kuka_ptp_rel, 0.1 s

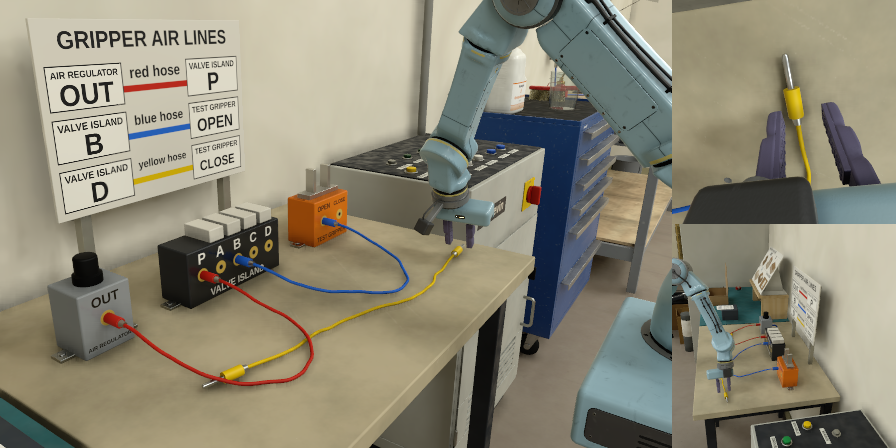R joints -10 39 -26 118 -10 24 71, 503 -136 38, 3 -31 -95, -99 -10 0, 30. Torso joints 531. Base. Camera 83 876 436, 53 -78 -33, -82 -57 1

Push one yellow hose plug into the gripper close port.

PTP_REL {A1 0.26, A2 0.70, A3 0.22, A4 0.06, A5 0.39, A6 -0.90, A7 0.22}
